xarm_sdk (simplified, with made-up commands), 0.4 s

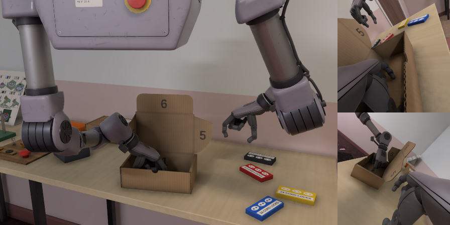R 443 -238 143, 2 16 -99, 18 97 16, 43, tips 15 7 119, 24 86 121, 5 43 75, -11 40 66, -27 38 60. L 340 52 11, -1 0 -100, -47 88 0, 42, tips 17 -7 118, 24 -84 119, 5 -44 74, -11 -40 66, -27 -38 59. Base. Camera -650 -213 533, 94 19 -27, 19 -98 -1
right.set_servo_cartesian([443.1, -237.8, 142.9, 170.6, -0.3, 169.7])
right.set_gripper_position(376)
right.move_thumb(15.0, 7.2, 119.2)
right.move_index(24.2, 86.1, 120.6)
right.move_middle(5.0, 43.3, 74.5)
right.move_ring(-11.3, 40.2, 66.2)
right.move_little(-27.1, 37.8, 60.0)
left.set_servo_cartesian([340.0, 51.9, 11.2, 179.8, -0.3, -152.1])
left.set_gripper_position(370)
left.move_thumb(16.6, -6.9, 118.0)
left.move_index(24.0, -83.8, 119.0)
left.move_middle(5.0, -43.6, 73.9)
left.move_ring(-11.3, -40.2, 66.2)
left.move_little(-27.1, -38.0, 59.1)
base.move(0.0, 0.0, 0.0)

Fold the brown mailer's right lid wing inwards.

right.set_servo_cartesian([438.3, -196.2, 142.0, 170.7, -0.3, 169.6])
right.set_gripper_position(571)
right.move_thumb(14.9, -8.0, 124.1)
right.move_index(25.5, 102.0, 125.5)
right.move_middle(5.0, 43.3, 74.6)
right.move_ring(-11.3, 40.2, 66.3)
left.set_servo_cartesian([337.7, 52.3, -0.3, 179.9, 0.0, -152.2])
left.set_gripper_position(352)
left.move_thumb(12.1, -10.0, 118.5)
left.move_index(24.0, -85.7, 120.0)
left.move_middle(5.0, -43.5, 73.8)
left.move_ring(-11.1, -40.3, 66.2)
left.move_little(-26.9, -38.1, 59.1)
base.move(0.0, 0.1, 0.0)
